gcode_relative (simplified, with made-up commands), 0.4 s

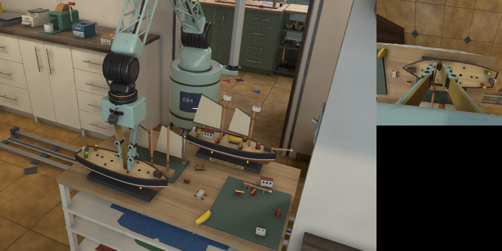R 891 -113 946, -1 1 -100, -28 -96 -1, 14. Base. Camera 1815 217 1635, -87 -12 -49, -16 99 4

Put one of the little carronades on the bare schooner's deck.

G91 G1 X0.7 Y0.3 Z-6.9 A0.0 B0.0 C0.0 S0.3
